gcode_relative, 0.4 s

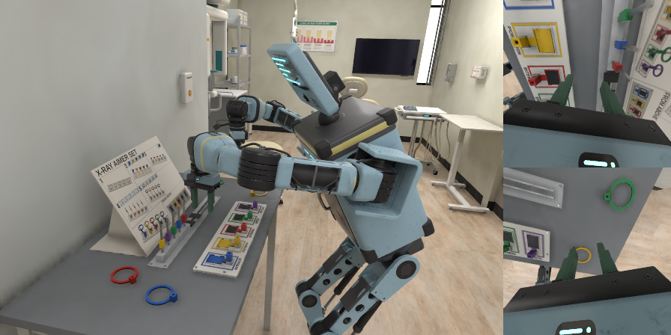R 394 -326 159, 1 0 -100, 12 -99 0, 37. L 534 26 100, -1 0 -100, 83 -56 -1, 51. Base. Camera 512 1057 605, -13 -93 -33, -99 12 3

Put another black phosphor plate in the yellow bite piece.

T1 G91 G1 X-6.3 Y-52.6 Z12.2 A0.0 B0.0 C-5.4 S37.0
T2 G91 G1 X38.7 Y-54.9 Z-47.4 A-0.1 B0.4 C12.5 S51.7
